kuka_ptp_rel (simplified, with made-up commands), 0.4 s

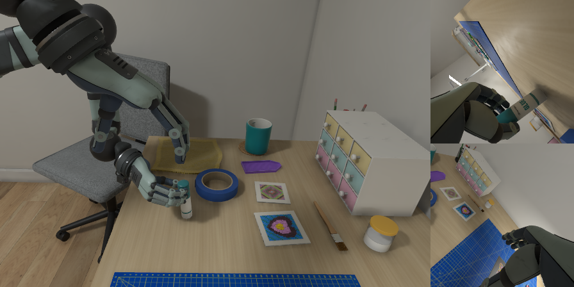R joints 152 10 57 100 58 -20 -2, 502 -44 1034, 0 0 -100, 100 0 0, 81, tips 13 -10 103, 18 89 104, 3 90 105, -11 90 102. L joints 114 17 -4 121 -73 43 -168, 535 148 810, 94 13 -30, -12 99 5, 25, tips 13 -19 105, 18 -57 106, 4 -57 106, -10 -56 102. Torso joints 602. Camera 577 -349 1208, 5 88 -48, 100 -3 5

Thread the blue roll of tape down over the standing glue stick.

R: PTP_REL {A1 -0.16, A2 -0.09, A3 -0.04, A4 -0.02, A5 -0.06, A6 0.13, A7 0.06}
L: PTP_REL {A1 0.32, A2 -6.06, A3 -6.10, A4 5.12, A5 -11.90, A6 2.31, A7 -5.10}
L: GRIP(48.9)
L: SET_thumb({thumb_x -0.1, thumb_y 7.9, thumb_z 0.0})
L: SET_index({index_x 0.0, index_y -9.1, index_z 0.1})
L: SET_middle({middle_x 0.0, middle_y -9.1, middle_z 0.0})
L: SET_ring({ring_x 0.0, ring_y -10.4, ring_z 0.1})
SET_torso({t1 1.0})
